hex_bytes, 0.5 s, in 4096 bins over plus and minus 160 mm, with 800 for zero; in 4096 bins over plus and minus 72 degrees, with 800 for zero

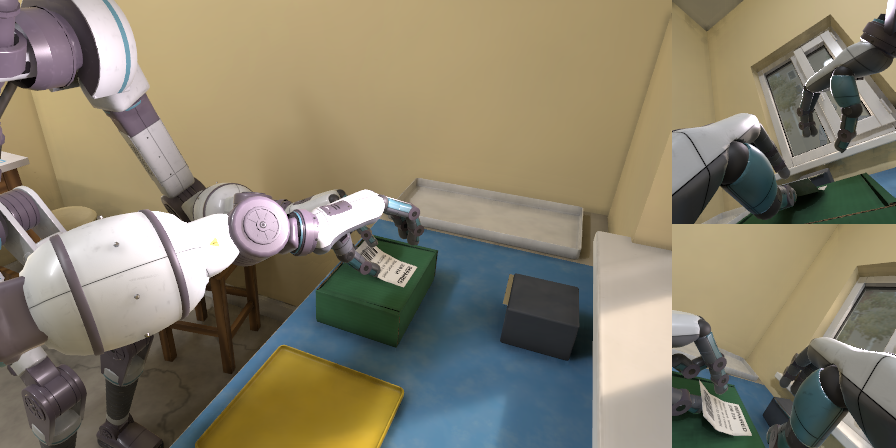R 90 391 660, 58 77 28, 69 -64 33, 58, tips 21 18 153, 30 97 155, 6 97 155. L 56 440 764, 78 50 -38, -54 84 1, 6, tips 21 -38 153, 24 -72 156, 8 -56 84. Base. Camera 554, 0 46 89, 100 -1 0

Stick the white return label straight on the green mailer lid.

81A81281F80080080082A8008008008008008008008008008058008028017FA7FCE888028037FA80A8077F4800816850800800800
